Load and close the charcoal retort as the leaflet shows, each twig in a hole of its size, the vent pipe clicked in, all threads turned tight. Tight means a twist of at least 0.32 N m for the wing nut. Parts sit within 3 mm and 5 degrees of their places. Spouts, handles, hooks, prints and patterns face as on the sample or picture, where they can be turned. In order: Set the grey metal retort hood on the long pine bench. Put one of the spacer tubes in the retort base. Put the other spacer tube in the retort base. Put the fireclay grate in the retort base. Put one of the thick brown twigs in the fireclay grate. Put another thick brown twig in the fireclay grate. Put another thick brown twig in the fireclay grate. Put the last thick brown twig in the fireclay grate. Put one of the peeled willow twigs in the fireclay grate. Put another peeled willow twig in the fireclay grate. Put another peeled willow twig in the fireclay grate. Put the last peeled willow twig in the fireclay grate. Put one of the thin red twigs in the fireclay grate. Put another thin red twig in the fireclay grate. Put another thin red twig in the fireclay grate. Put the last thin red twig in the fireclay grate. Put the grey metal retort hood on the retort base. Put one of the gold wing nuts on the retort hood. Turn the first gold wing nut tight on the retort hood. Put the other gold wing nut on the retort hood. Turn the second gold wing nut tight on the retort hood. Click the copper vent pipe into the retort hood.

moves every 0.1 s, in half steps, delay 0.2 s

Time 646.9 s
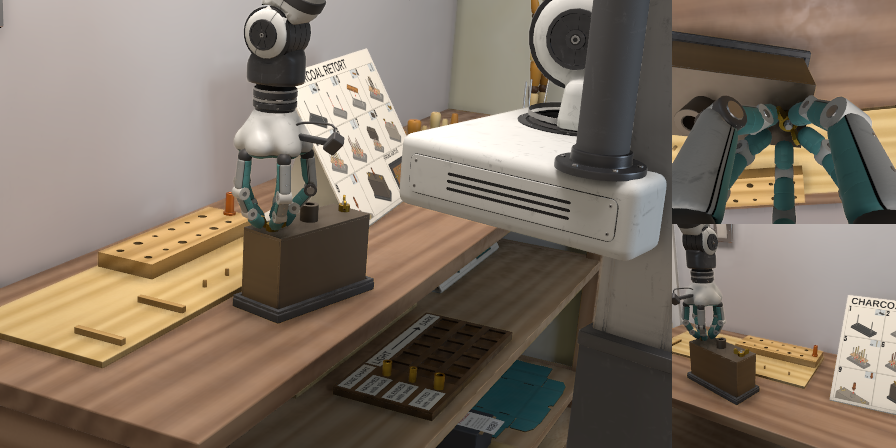C517 R482611621500600500400500495025t500480647i519494647m513516647r488516647l481494647e531463595

R503498501500538500500
R503498501500538500500
R503498501500540500500
R504500500500540500500t500500499m496500499
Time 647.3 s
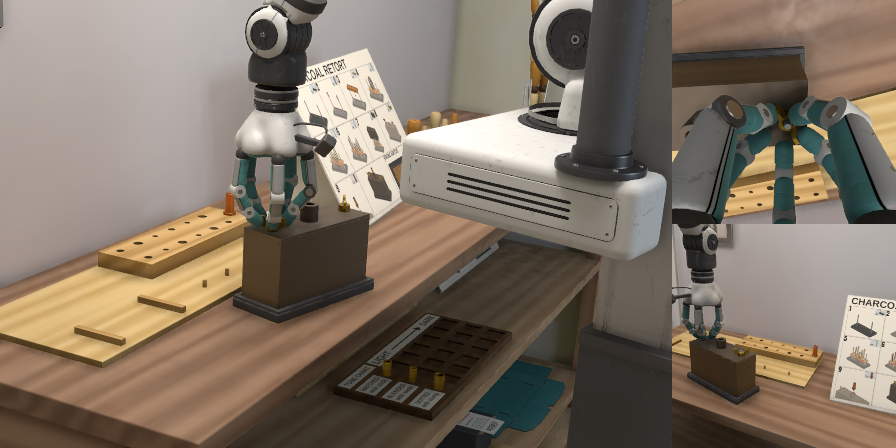C517 R482611621500600500402500517025t500479647i519494647m513516647r488516647l481494647e532463595

R504498500500540500500
R504498500500540500500t500501499
R504498498500540500500t500501500m495500499
R504498498501536502500m494501499
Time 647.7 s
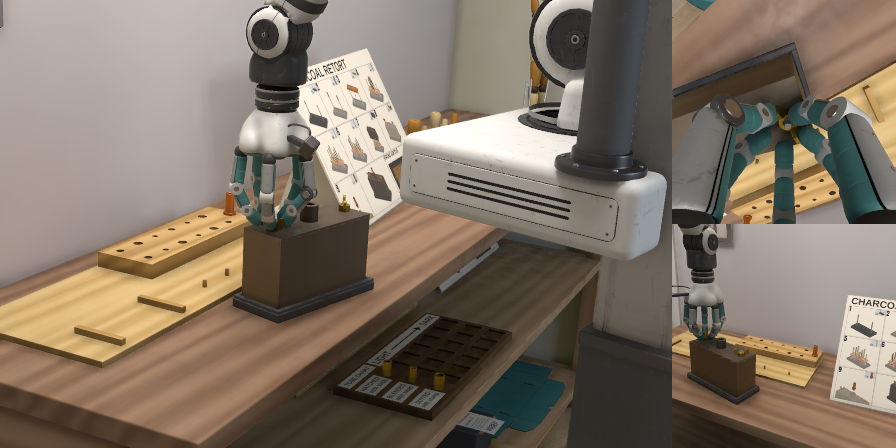C517 R483611621500600500413500549026t500479646i520493647m514516647r488516647l481494647e532463595

R502498499501524502500i499501500
Rt500501500m492501499
Rm491501498
hold
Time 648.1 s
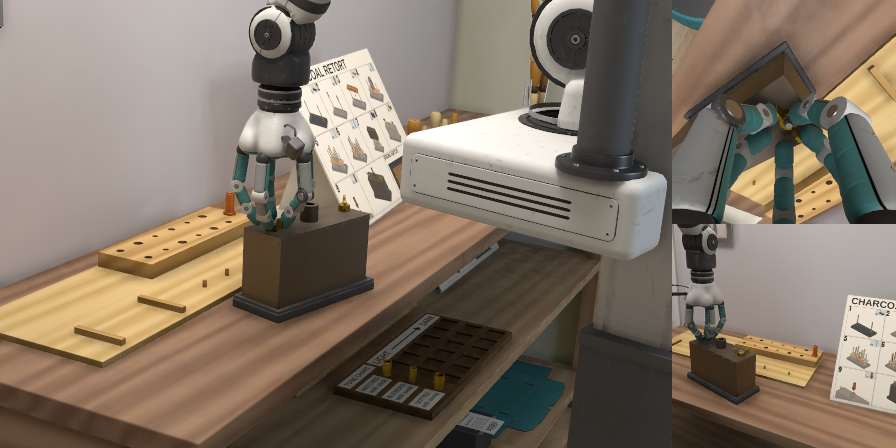C517 R483611621500600500422500563026t500480647i520494647m515516647r488516647l481494647e532462595

R499500498500502500500m490501498
R502500499500512500500
R502498499500524500500m490501498
R502498499500530500500i498501499m489500497
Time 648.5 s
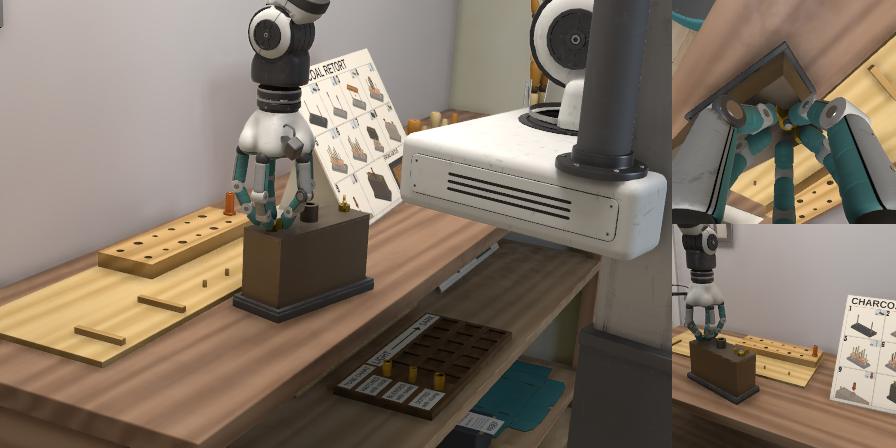C517 R483611621500600500423500564026t500480647i519494647m514516647r488516647l481494647e532462595

R501500497500530500500t500501499
R501500497500530500500m488500497
R502498499501530502500
R502498499501530502500m487500496
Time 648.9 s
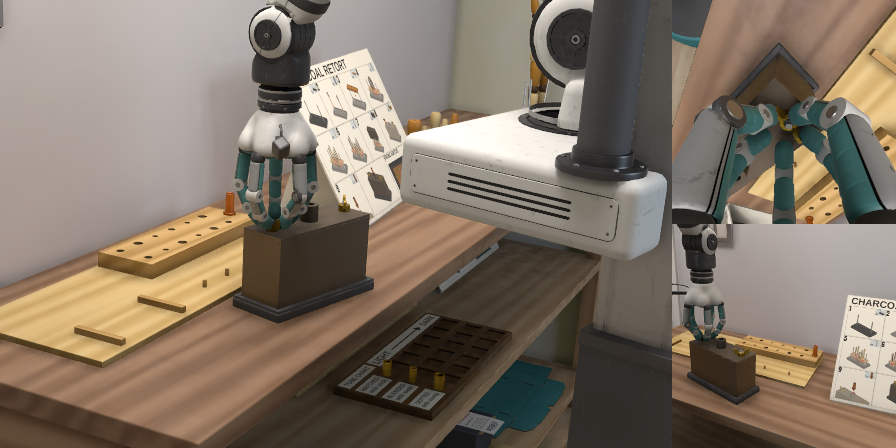C517 R483611621500600500437500578026t500480646i519494647m515517647r488516647l481494647e532462595

R502498499500528500500m486500496
R502498499497518499500m484500495
Ri498500499m483499495
R502498499500504500500t500500501m482499495
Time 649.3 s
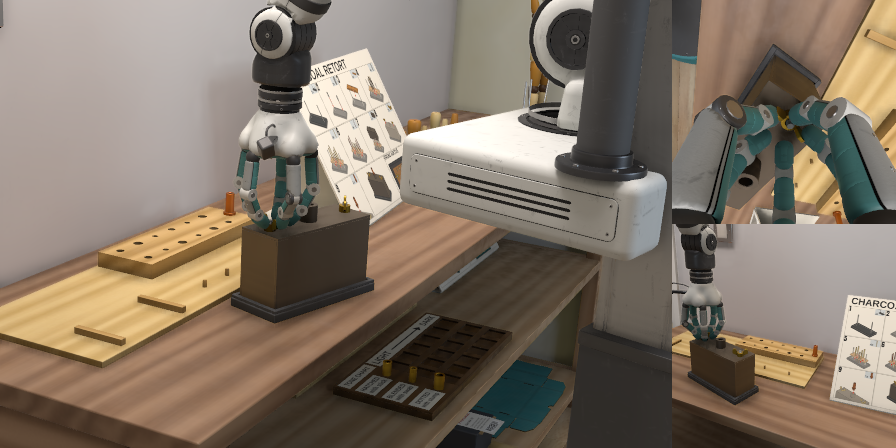C517 R483611621500600500453500588026t500481646i520494647m516517648r488516647l481494647e532462595

Rt500499501m481499495
Rm481499494
R504500500500506500500i498500499m480498494
R504500500500512500500i498500499m479498493
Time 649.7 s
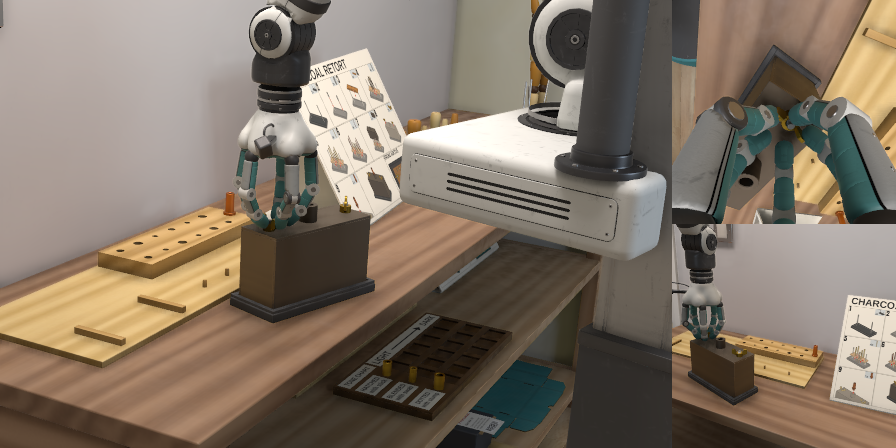C517 R483611621500600500453500588026t500481646i519494647m516518648r488516647l481494647e532462595

R505502497499520498500
R505502497499524498500t500498501m478497492
R505504497500526500500t500497501m477497492
R505504497500526500500m476497491
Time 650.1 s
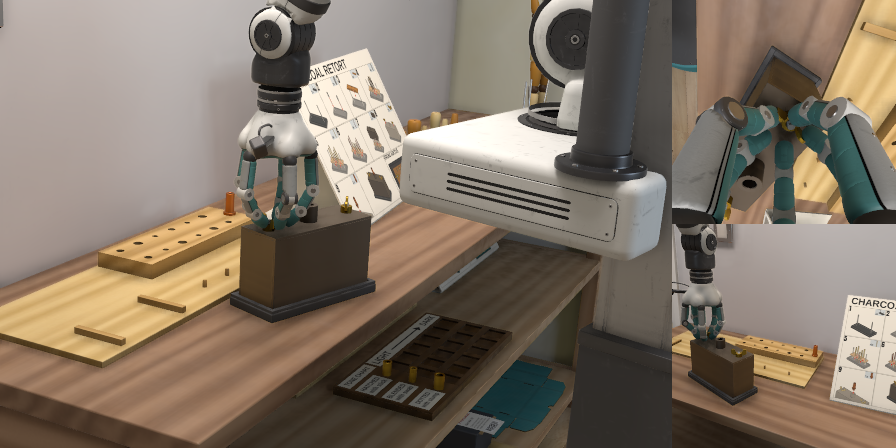C517 R483611620500600500461500592026t500482646i519494646m516518648r488516647l481494647e532462595

R506506499499524498500t500496501i498500500
R506506499499516498500m475496491
Rm474496490
Rm474496490
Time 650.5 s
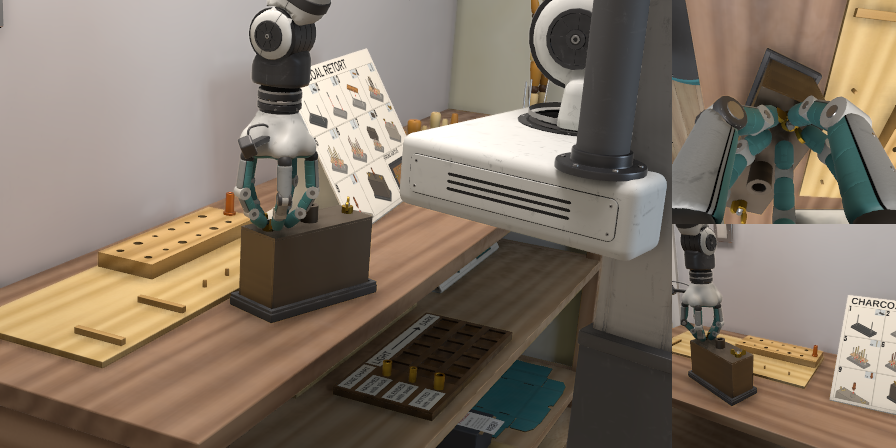C517 R483611620500600501475499597026t500481646i519494646m516517647r488516647l481494647e532462595

Rt500496501m473496490
Rm473496489
Ri499500500m472496489
Rm472496489
